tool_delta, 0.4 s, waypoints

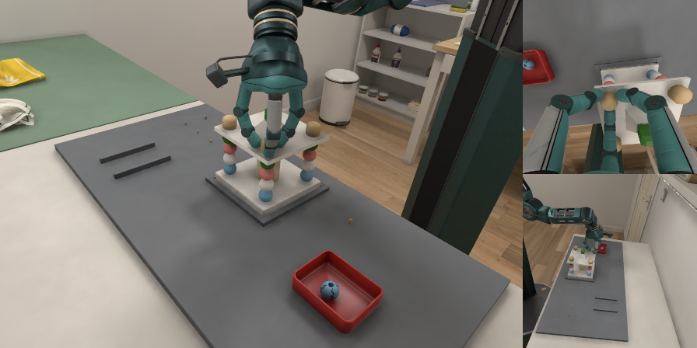R 24 277 505, -1 100 0, -7 0 100, 24, tips 0 -20 153, 16 10 153, -19 11 152. Base. Camera 429, 3 56 83, 100 -5 0

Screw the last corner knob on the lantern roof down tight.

R499500500500500509482t500510495i487492492m514492493 B500500500
